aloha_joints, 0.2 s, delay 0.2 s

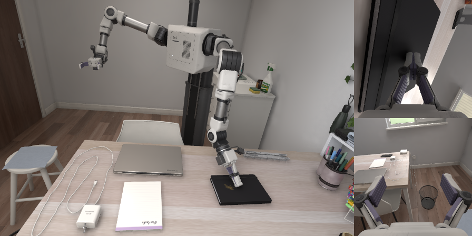R joints 123 49 106 89 -62 9, 588 -337 1056, 72 70 -7, 69 -72 -4, 96. L joints 91 38 86 38 48 -94, 467 672 773, 23 75 -62, 18 60 78, 0. Torso joints 733. Camera 1125 877 1353, -68 -59 -44, -68 72 8
[1.587, 0.658, 1.501, 0.665, 0.836, -1.638, 0.00, 2.145, 0.853, 1.857, 1.548, -1.080, 0.159, 1.00, 0.733]

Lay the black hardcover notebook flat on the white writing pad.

[1.599, 0.615, 1.777, 0.461, 1.041, -1.483, 0.00, 2.147, 0.852, 1.857, 1.548, -1.079, 0.159, 1.00, 0.733]
